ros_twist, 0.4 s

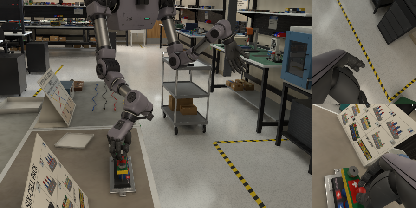R 510 -453 111, 1 0 -100, 15 -99 0, 10, tips 15 33 124, 21 59 126, 5 59 125, -12 43 56, -28 40 51. L 526 349 388, 81 -4 -58, 45 -61 66, 96, tips 15 12 123, 26 -105 124, 5 -106 125, -16 -106 122, -40 -102 103. Base. Camera 1444 -1174 672, -69 66 -29, 69 72 2

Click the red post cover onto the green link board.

right_twist: {linear: {x: 0.000, y: 0.000, z: -0.005}, angular: {x: 0.00, y: 0.00, z: 0.00}}
right_gripper: {position: 0.000}
right_thumb: {thumb_x: 0.003, thumb_y: 0.016, thumb_z: -0.007}
right_index: {index_x: 0.000, index_y: -0.010, index_z: -0.005}
right_middle: {middle_x: 0.000, middle_y: -0.009, middle_z: -0.006}
right_ring: {ring_x: 0.000, ring_y: 0.000, ring_z: 0.000}
right_little: {little_x: 0.000, little_y: 0.000, little_z: 0.000}
left_twist: {linear: {x: 0.000, y: 0.000, z: 0.000}, angular: {x: 0.00, y: 0.00, z: 0.00}}
left_gripper: {position: 0.096}
left_thumb: {thumb_x: 0.000, thumb_y: 0.000, thumb_z: 0.000}
left_index: {index_x: 0.000, index_y: 0.000, index_z: 0.000}
left_middle: {middle_x: 0.000, middle_y: 0.000, middle_z: 0.000}
left_ring: {ring_x: 0.000, ring_y: 0.000, ring_z: 0.000}
left_little: {little_x: 0.000, little_y: 0.000, little_z: 0.000}
cmd_vel: {linear: {x: 0.000, y: 0.000}, angular: {z: 0.000}}
